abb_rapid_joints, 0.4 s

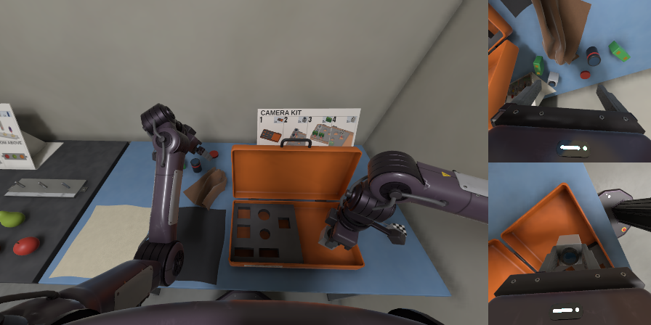R joints 86 74 -97 136 -83 -8 92, 311 -262 125, 0 0 -100, -86 51 0, 43. L joints 28 -5 -3 98 34 -107 -62, 598 173 196, 35 -24 -91, 58 81 0, 110. Torso joints 803. Base. Head 0 49. Camera 133 -3 661, 66 0 -75, 0 -100 0
T_ROB_R: MoveAbsJ [86.5,74.0,-97.2,136.5,-83.4,-8.5,92.4], vmax, fine, tool0;
T_ROB_R: g_MoveTo 43.5;
T_ROB_L: MoveAbsJ [27.8,-5.0,-2.8,98.3,34.0,-107.2,-62.3], vmax, fine, tool0;
T_ROB_L: g_MoveTo 110.0;
Set_torso [803.2];
Set_base [0.0,0.0,0.0];
Set_head [-0.1,48.7];

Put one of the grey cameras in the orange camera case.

T_ROB_R: MoveAbsJ [99.8,49.8,-110.9,133.4,-76.0,-4.8,102.2], vmax, fine, tool0;
T_ROB_R: g_MoveTo 33.6;
T_ROB_L: MoveAbsJ [27.6,-5.0,-2.9,98.5,34.0,-107.3,-62.3], vmax, fine, tool0;
Set_base [0.0,-0.1,0.0];
Set_head [0.0,48.8];
